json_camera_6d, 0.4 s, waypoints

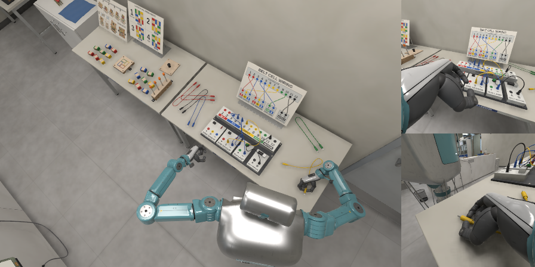R 660 370 1470, -9 93 36, -96 -17 21, 3, tips 19 33 106, 19 58 107, 6 45 69. L 33 131 1392, 79 29 54, -8 92 -38, 9, tips 18 -30 106, 18 -64 107, 6 -44 74. Base. Camera 2387, -13 -39 -91
{"right": {"position": [0.660, 0.370, 1.470], "rotation": [-0.254, 0.329, -0.909, -0.963, -0.172, 0.207], "gripper": 0.003, "thumb": [0.019, 0.033, 0.106], "index": [0.019, 0.058, 0.107], "middle": [0.006, 0.045, 0.069]}, "left": {"position": [0.033, 0.131, 1.392], "rotation": [0.610, -0.261, -0.748, -0.076, 0.921, -0.383], "gripper": 0.009, "thumb": [0.018, -0.030, 0.106], "index": [0.018, -0.064, 0.107], "middle": [0.006, -0.044, 0.074]}, "base": [0.000, 0.000, 0.000]}

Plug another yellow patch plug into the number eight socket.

{"right": {"position": [0.652, 0.350, 1.440], "rotation": [-0.273, 0.345, -0.898, -0.959, -0.174, 0.224], "gripper": 0.000, "thumb": [0.018, 0.041, 0.102], "index": [0.020, 0.050, 0.103], "middle": [0.006, 0.045, 0.065]}, "left": {"position": [0.033, 0.131, 1.392], "rotation": [0.611, -0.261, -0.747, -0.076, 0.920, -0.383], "gripper": 0.009, "thumb": [0.018, -0.030, 0.106], "index": [0.018, -0.064, 0.107], "middle": [0.006, -0.044, 0.075]}, "base": [0.000, 0.000, 0.000]}
